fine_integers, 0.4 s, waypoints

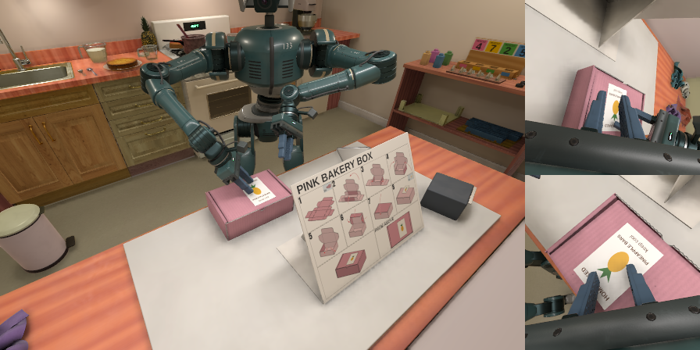R 547 -105 905, 2 58 -81, 100 -3 0, 40. L 500 13 981, 76 -16 -62, 36 -69 62, 20. Base. Camera 1166 -90 1426, -79 4 -61, 6 100 -1
54651,-10539,90480,-19010,-18370,-6059,4039,50044,1261,98142,23187,8681,10047,2000,0,0,0

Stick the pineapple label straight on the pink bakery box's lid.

54659,-10550,90152,-19062,-18377,-6067,4036,46634,4377,100032,23226,8721,10044,2000,1,-12,1
